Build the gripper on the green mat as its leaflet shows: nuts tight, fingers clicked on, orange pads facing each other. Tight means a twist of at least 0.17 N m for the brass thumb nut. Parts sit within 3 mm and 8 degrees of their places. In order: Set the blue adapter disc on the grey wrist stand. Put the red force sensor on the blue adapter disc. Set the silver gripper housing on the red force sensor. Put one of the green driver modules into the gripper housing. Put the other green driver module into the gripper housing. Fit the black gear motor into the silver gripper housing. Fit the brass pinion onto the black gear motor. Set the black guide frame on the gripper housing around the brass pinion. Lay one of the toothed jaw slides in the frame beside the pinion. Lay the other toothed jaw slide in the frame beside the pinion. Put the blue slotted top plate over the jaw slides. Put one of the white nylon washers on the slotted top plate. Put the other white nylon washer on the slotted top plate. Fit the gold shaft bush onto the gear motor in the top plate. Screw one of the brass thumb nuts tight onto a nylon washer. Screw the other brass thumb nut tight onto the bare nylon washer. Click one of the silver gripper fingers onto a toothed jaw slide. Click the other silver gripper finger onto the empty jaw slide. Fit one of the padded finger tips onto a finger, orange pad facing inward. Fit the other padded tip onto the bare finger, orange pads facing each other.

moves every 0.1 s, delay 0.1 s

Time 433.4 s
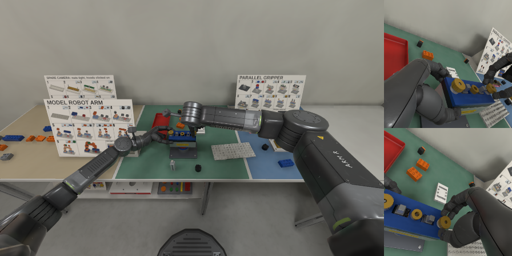C545 R503621363501600500513500599022t514526625i524563626m507564625r490540560l478540554e575568313 L474631363594534500500500400053t515487624i524419626m507419625r490457556l478458551e394608269 E500545

Rt500507498i499496498m500498499r500500501l500500501
R501499498500497501500t500513496i498494497m500496498r500500498l500500498
R500500498500525501500t500518495i498491496m499494497r500500497 Lt502485498i499507499
R500499499500543500500t500513497i498491497m499496499r500500497l501500497
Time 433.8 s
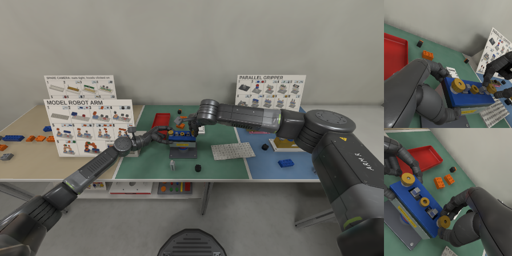C545 R503621363500600500471500596019t515528624i524562626m507562625r490540565l479539559e584566311 L474631363594534500500500400053t515487624i524419626m507419625r490457556l478458551e394608269 E500545

R500499500500553500500t502510498i499492497m500497499r500500497
R501498500501556500500t504511497r500500497l501501497e452506509
R501499499501557500500t504513496i498492497m500496498r500500497
R501498498500551499500t503510498i499494499m500497499l500500499
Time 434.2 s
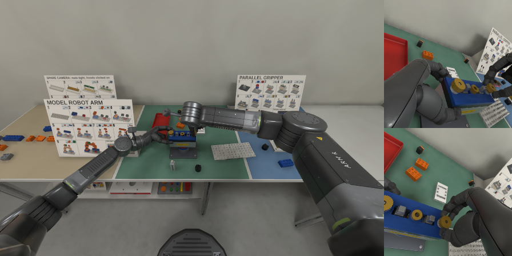C545 R503621363499600500534501594017t512529624i524561625m506561625r490540561l479539556e570569314 L474631363594534500500500400053t516487624i524419625m507419625r490457556l478458551e394608269 E500545

R501499498500531499500t501503500i500499500m500499500r500500501l500499501
R501498499500504499500t500499500i500501500m500501500
R501499500500476500500t500498500m500501500e522493500
R502499500500457500500t500498500i500502500m500502500r500500501l500500501
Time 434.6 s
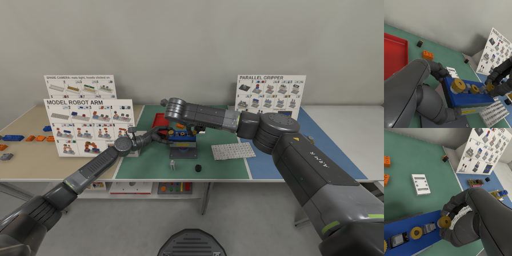C545 R503621363500600500570500572019t512528625i525562626m506562625r491540561l479539556e559571315 L474631363594534500500500400053t516487624i524419625m507419625r490457556l478458551e395608269 E500545

R502499499500447500500t500498500i500502500m500503500
R501499498500445500500t503503500i499495500m500497501r499500505l500500504e548492492
R501499498500444501500t503503500i499493500
R501498499500449501500i499493499m500495500
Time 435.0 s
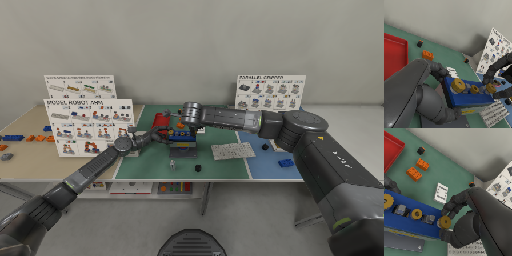C545 R503621363501600500513500599023t513526625i524563626m506564625r490540563l479539557e575568313 L474630363594535500500500400053t516487624i524419625m507419625r490457556l478458551e394608269 E500545

R501499499500470501500t501503499i499495498m500499499r500500501
R500499499500496501500t500509498i499493498m500498499r500500499l500500499
R500499498500524501500t500514496i498491497m500496498r500500497l501500497e485501505
R500499498500544500500t500517496i498489497m500494498
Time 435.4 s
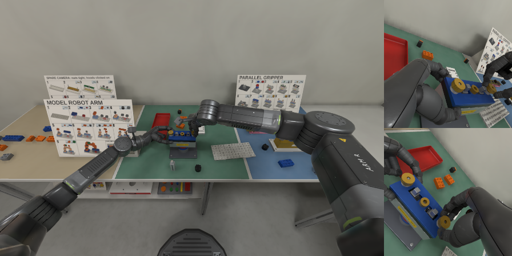C545 R503621363500600500471500596019t516527625i524561626m506561625r490540566l479539560e584567311 L474631363594534500500500400053t516487624i524419625m507419625r490457556l478458551e394608269 E500545

R500499499500554500500r500500497l501500497
R500499499500556500500r500500497l501500497e451507509
R501499499500557500500m499494497
R501498498500551499500t503511497i499493498m499496498l500500499
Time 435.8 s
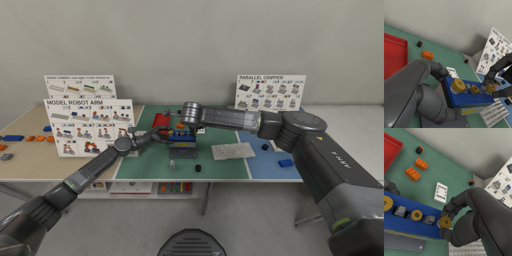C545 R503621363499600500534500594017t512529624i524560626m507561625r490540562l479539556e570569314 L474631363594534500500500400053t516487624i524419625m507419625r490457556l478458551e394608269 E500545

R501499498500530499500t501503499i500498499m500499499r500500501l500500501
R501499499500504499500t500499500i500501500m501501500r500500502
R501499499500476500500t501498500i499502500m501501500e522493500
R501499499500457500500t501498500i499502500m500502500 Lt500485498
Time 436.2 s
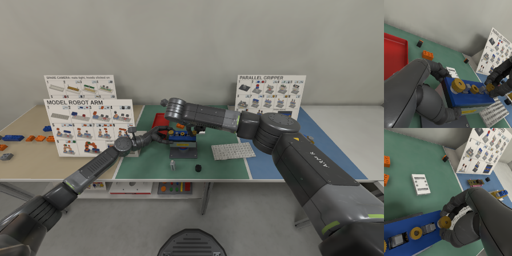C545 R503622363500600500570500572019t512528624i525561626m506562625r490540562l479539556e559571314 L474631363594534500500500400053t516487624i524419625m507419625r490457556l478458551e395608269 E500545

R501499499500447500500t500498500i500502500m500502500
R501499499500445500500t502503500i500492499m499499500r500500503l500500503e548493492
R501498499500444501500t503503500m500499500
R501498499500449501500i499493499m500499500
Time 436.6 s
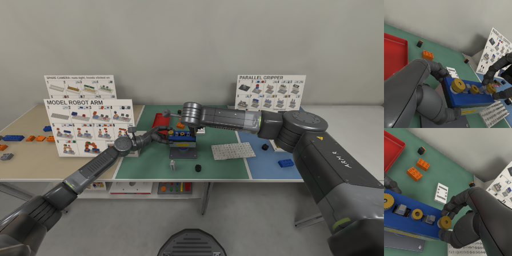C545 R502622363501600500513500599022t513526624i524562627m507564625r490540563l479539557e575568313 L474630363594534500500500400053t515487624i524419625m507419625r490457556l478458551e394608269 E500545

R501498499500470501500t501507499i498495498m500498499
R501499498500497501500t500513497i498493497m500496498r500501498l500500498e503498499
R501499498500525501500t500517495i498490496m499494497r500500497l501500497e485500505
R501499499500544500500t500515496
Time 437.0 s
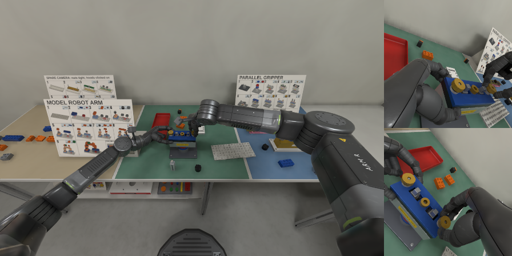C545 R502621363500600500470500596018t515528625i525561627m506561625r490540565l479539559e584567311 L474630363594534500500500400053t515487624i524419625m507419625r490457556l478458551e394608269 E500545

R501499500500553500500t501509498i498491497m500497499r500500497l501501497
R501498499500556500500r500500497e452506509
R501498499500556500500i498492497l500500498
R501498499500550499500t502507498i498495498m500498499l500500499
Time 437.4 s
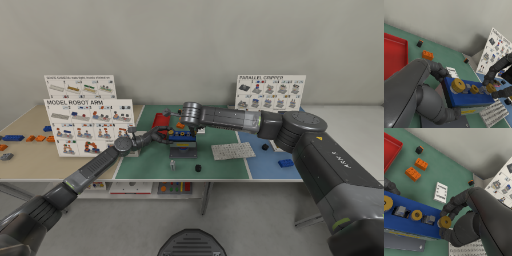C545 R503622363499600500534500594017t513528624i525560626m506561624r490540561l479540555e570569314 L474631363594534500500500400053t515487624i524419625m507419625r490457556l478458551e394608269 E500545

R501499498500530499500t501502500i500499500m500499500r500500501l500500501
R501499498500504499500t501500500i500501500m500501500
R501499499500475500500t500499500i500501500m500501500e522494500
R501499500500456500500t500498500i500502500m500502500
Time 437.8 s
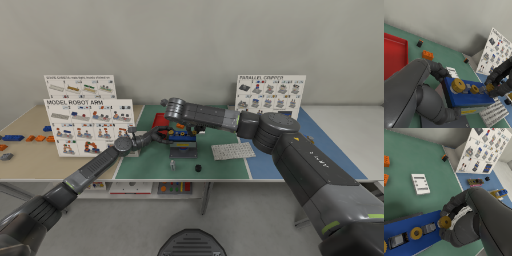C545 R503622363500600500570500571019t512528625i525561626m506562625r490540561l479540555e559571315 L474631363594534500500500400053t515487624i524419625m507419625r490457556l478458551e395608269 E500545

R501498499500446500500t500497500i500502500m500503500
R501499499500444500500t502503500i499493499m500501501r500500505l500499504e549492492
R501499499500444501500i499492499m500501501
R501499499500449501500i499494499
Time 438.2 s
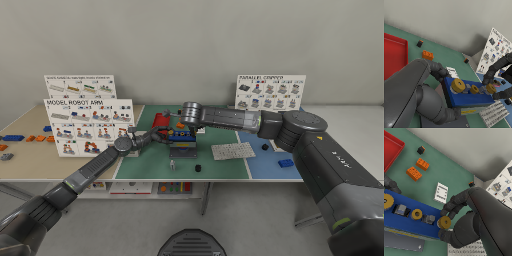C545 R502622363501600500514500599023t513526625i525562626m506565625r490540563l479540556e575568313 L474631363594534500500500400053t515487624i524419625m507419625r490457556l478458551e394608269 E500545

R501499498500470501500t501508498i498496498m500498499r500501500
R501499498500495501500t501514496i498493497m500496498r500500497l500501498
R500499498500524501500t501517495i498491496m500494497l501500497e485500505
R500499499500543501500t500514496i498489496r500500497l501501497
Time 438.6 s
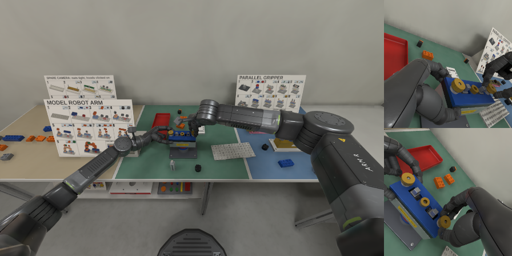C545 R503622363501600500471500596019t515528624i525562626m506563625r490540565l478539559e584567311 L474631363594534500500500400053t515487624i524419625m507419625r490457556l478458551e394608269 E500545

R500498500501553500500t502514496i497488496r500500497l501501498
R501498499501555499500i497490497m499496499r500500497l501500498e451507509
R501498499500556499500r500500497l500500498
R501498499500551500500
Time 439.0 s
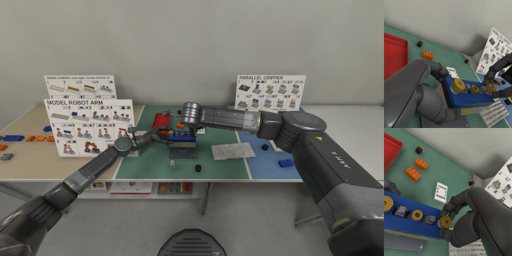C545 R502622363500600500534500594017t512529624i524560626m506562624r490540561l479540555e570569314 L474631363594534500500500400053t515487624i524419625m507419625r490457556l478458551e394608269 E500545

R501498498500533500500r500500497l500500498
hold
Rt505514497r500501498l500501498
hold
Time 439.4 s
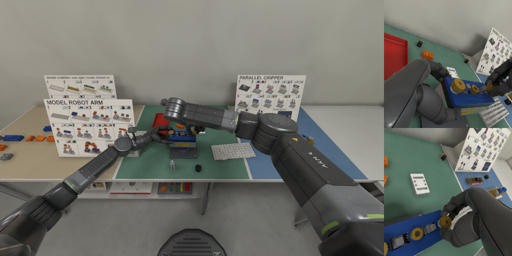C545 R503622363500600500574500567017t512529624i524560626m506562624r491540558l479540553e557572314 L474631363594534500500500400053t515487624i524419625m507419625r490457556l478458551e395608269 E500545

hold
Rr499501499l500501499
Rt503510498i499493498m500497499
R501499499500497500500t501503499i500498499m500499499r500500499
R502499500500490500500t500499500i500501500m500501500r501499501l500499501e509495501
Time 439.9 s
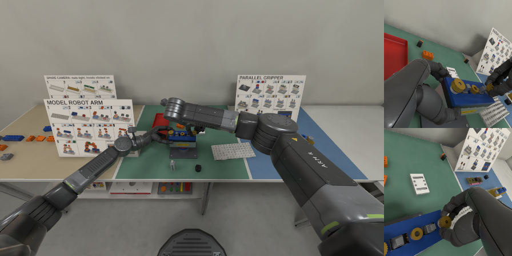C545 R503622363500600500574500568017t512529624i524561626m506562624r490541557l478542551e557572314 L474631363594534500500500400053t515487624i524419625m507419625r490457556l478458551e394608269 E500545

R502499500500473500500t500499500i499501500m500501500
R502499500500456500500t500498500i499502500m500502500
R502499499500447500500t500498500i500502500m500503500e549491495
R502499498500444500500t502503500i500497499m501498501r499500508l501498507
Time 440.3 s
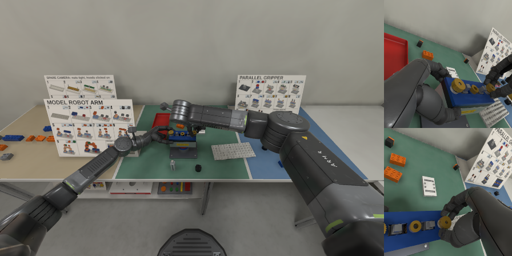C545 R503622363500600500548500588021t513526625i524563626m506563624r491540558l478541552e566570314 L474631363594534500500500400053t515487624i524419625m507419625r490457556l478458551e395608269 E500545

R501499498500444501500t503503500i500497499
R500498499500449501500t502503500r499500507e538495489
Rm500495500
R500498499500496501500m500495500
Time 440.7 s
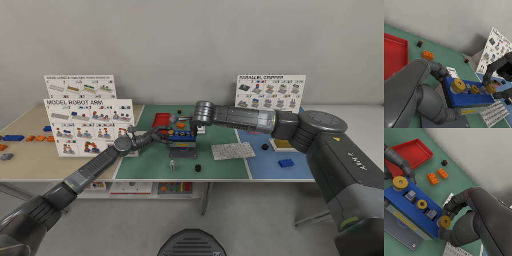C545 R503622363501600500477500597020t515527625i524563626m507562625r490540565l479539559e583567311 L474630363594534500500500400053t515487624i524419625m507419625r490457556l478458551e394608269 E500545

R500500498500524501500t500507498i499497499m500499499
R500500498500543501500t501512497i499494498m499498498r500501498l500501498e469505509
R500499499500554500500t502514496i499494498m499496497r500500497l501500497
R500498499500557499500i499493498m499494497l501500497
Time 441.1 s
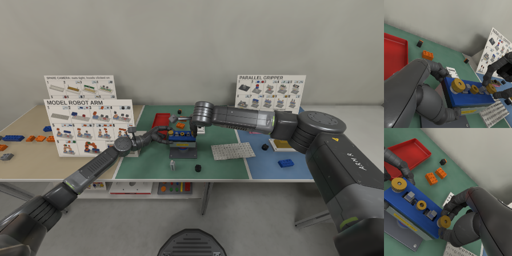C545 R503622363500600500497500600018t514528624i524562625m507561625r490540566l479539559e579568312 L474631363594534500500500400053t515487624i524419625m507419625r490457556l478458551e394608269 E500545

R500498499500557499500t503515496m500494497r500500497l501500497e446506507
R501498499501551499500t502511497i499495498m500495498l500500499
R501498499501530499500t501503500i500499500m500499500r500500501l500500501
R501499499500504500500t500499500i500501500m500501500
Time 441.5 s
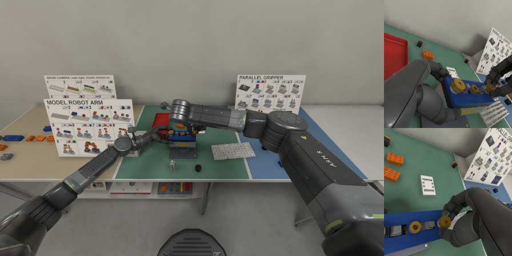C545 R503622363500600500565500576017t514529624i524561625m506561625r490540562l479539555e560570315 L474631363594534500500500400053t515487624i524419625m507419625r490457556l478458551e394608269 E500545

R501498499500476500500t501498500i500502500m500501500
R501499499500457500500t501498500i500502500m500502500
R501499499500447500500t500498500i500503500m500503500e548491495
R501499499500445500500t501506500i499496500m501500500r500500502l500500503
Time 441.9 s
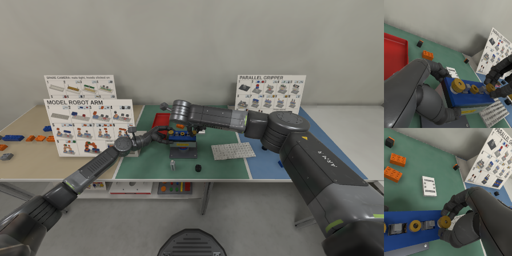C545 R503621363500600500548500588022t514526624i524564625m506563625r490540564l479539557e566570314 L474631363594534500500500400053t515487624i524419625m507419625r490457556l478458551e394608269 E500545

R501499499500444501500t501507500i499495500
R501499499500450501500m500500501r500500502e539495489
R502499499500470501500t500505499i500498499m499498499
R501499499500496501500t500510497i499495498m499496498r500501499l500500498
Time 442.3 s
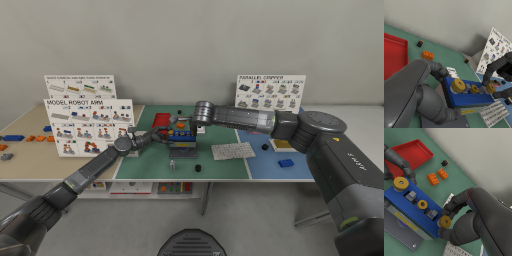C545 R502621363501600500477500597020t515528625i524563626m507564626r490540566l479539560e583567311 L474631363594534500500500400053t515487624i524419625m507419625r490457556l478458551e394608269 E500545

R501500499500525501500t500515495i499492497m500493497r500500497
R500499500500544500500t500515495i498491497m500494498l501500497e468504509
R501499500500554500500i498490497m500494498r500500497l501501497
R501498500500556499500t502514496r500500497
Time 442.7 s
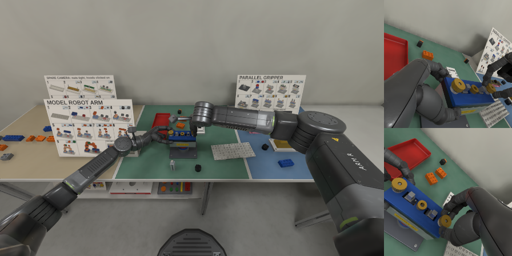C545 R502622363500600500498500600017t514530624i524562625m506563625r490540564l479539558e579568312 L474631363594534500500500400053t515487624i524419625m507419625r490457556l478458551e394608269 E500545

R501499499500556499500t503515496i499492498r500500497l501500498e447506507
R501498499500551499500r500500497l500500498
R502498499501532499500
Rr500501497l500500498
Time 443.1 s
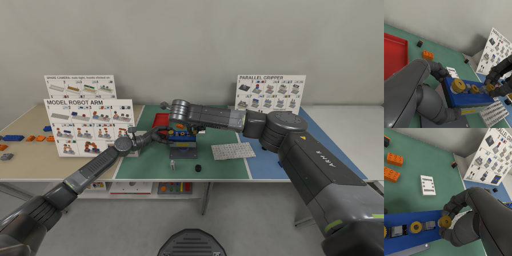C545 R503621363500600500566500576017t513530624i524561625m506562625r490540560l479539555e560570315 L474631363594534500500500400053t515487624i524419625m507419625r490457556l478458551e394608269 E500545

R502499499500502500500
Rt504516495l500501498
R501498499500500500500t504515496
R501498499500498500500t502507498i499497499m500498499l500501500
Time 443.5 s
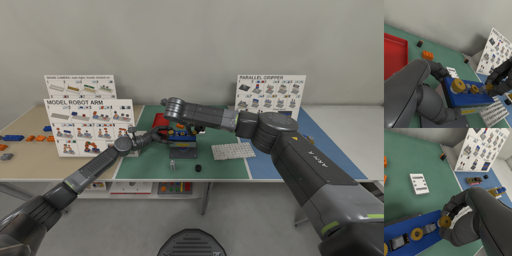C545 R503622363500600500574500567017t513530624i524561625m506562625r490541558l479540552e557571315 L474630363594534500500500400053t515487624i524419625m507419625r490457556l478458551e394608269 E500545

R501498500500495500500t499500500i500500499m500501500r500500501l500499501
R502499500500482500500t499499500i500501500l500499501
R502499500500464500500t500499500i500502500m500502500
R502499499500450501500t500498500i500502500m500502500e546491497
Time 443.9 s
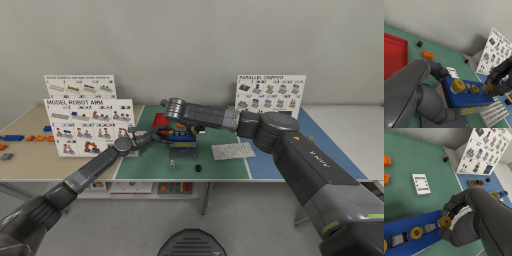C545 R503621363500600500567500574020t513528625i524562625m506563625r490541558l478540553e559570315 L474631363594534500500500400053t515487624i524419625m507419625r490457556l478458551e394608269 E500545

R502499499500444501500t501501500i499500500m500501500r500500502l501500502
R501499498500443501500t502503500i499495500m500496501r500499508l501499507
R501499498500444501500m500496500e543494489
R500498499501459501500i500499500m500495500
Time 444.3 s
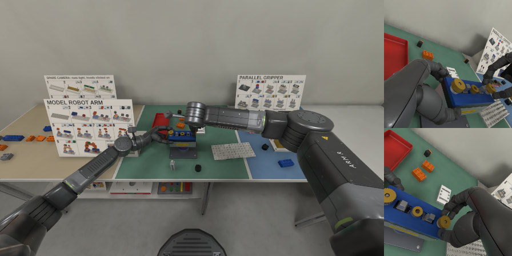C545 R503622363500600500504500600022t514527625i524563626m506564625r491540561l479539555e577568313 L474630363594534500500500400053t515487624i524419625m507419625r490457556l478458551e394608269 E500545

R500498499501482501500m500494499
R500499498500510501500m500495500
R500499498499535500500t499508498i499494499m500499499
R499499498500550500500t500512497i499492498m500498498r500500497l500500498e462505510
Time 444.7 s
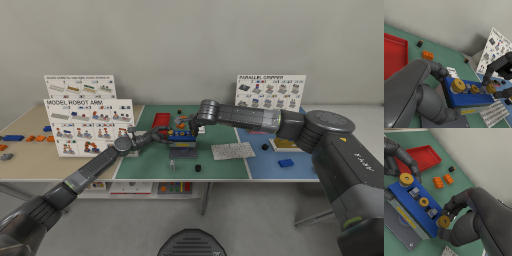C545 R503621363500600500475500597019t516527625i524563626m507559626r491540566l479539560e583567311 L474630363594534500500500400053t515487624i524419625m507419625r490457556l478458551e394608269 E500545

R500499499500555500500t501515496i499491498m499495497l501500497
R500499499501556500500t503516496m499493497 Li500507500m499508498
R500499499500556499500t504516496r500500498e446507505
R500499498500541499500t502508499i499497499m500497499r500500499
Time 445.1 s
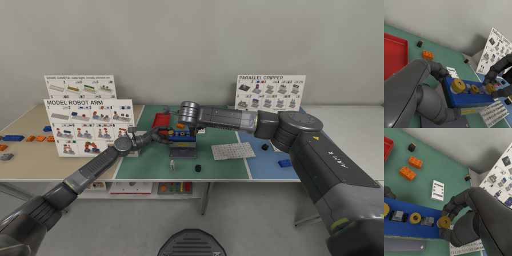C545 R503622363499600500543501590017t513528625i524560626m506560625r491540563l480539557e568570314 L474631363594534500500500400053t515487624i524419625m506419625r490457556l478458551e394608269 E500545

R500498499500518499500t500499500i500501500m501501500r500500501l499500501
R501499499500489500500i500501500m501501500
R501499499500465500500t501498500i500502500m500502500
R501499499500451500500t501498500i500502500m500502500e544491497
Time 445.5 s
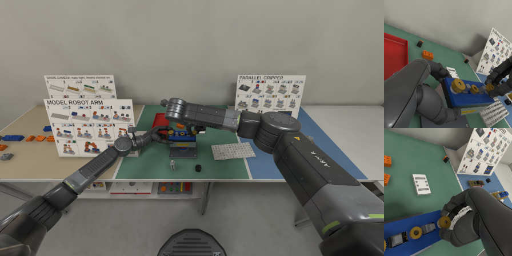C545 R503621363500600500567500574020t513527625i524562626m507562626r491540564l479539558e560570315 L474631363594534500500500400053t515487624i524419626m506419625r490457556l478458551e395608269 E500545

R501499499500445500500t501500500i500500499m500500499r499500502l500500502
R501499499500444501500t502504499i499492499
R501499499500444501500i499493500m500499500e544493489
R501498499500459501500i499499499
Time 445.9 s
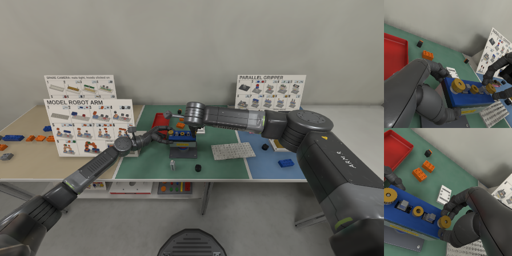C545 R503622363501600500503500600021t514526625i524562626m507562625r490540565l478539559e577568313 L474630363594534500500500400053t515487624i524419626m506419625r490457556l478458551e394608269 E500545

R501498499500482501500t500509498i499497498m500497499r500501499l501501499
R501499499500511501500t500514497i499494497m499495498r500500497l501500497
R500499499500536500500t500516496i499491497m499494497l501501497
R500499499500551500500t500510498i499493498m500497499r500500497e462505510
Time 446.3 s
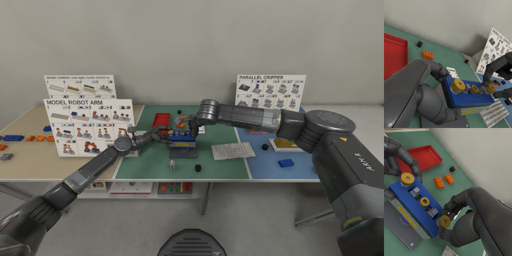C545 R503621363500600500474500597018t515529624i524562626m506561625r490540565l479539558e583566311 L474630363594534500500500400053t515487624i524419626m506419625r490457556l478458551e394608269 E500545

R500499499500556500500t502511498i498492498r500500497l501501497
R501498500501556500500t504512497m500496499
R501499499501556499500t504515496i498492497m500495498r500500497l500500498e446508505
R501499499500543499500r500501497l500500498
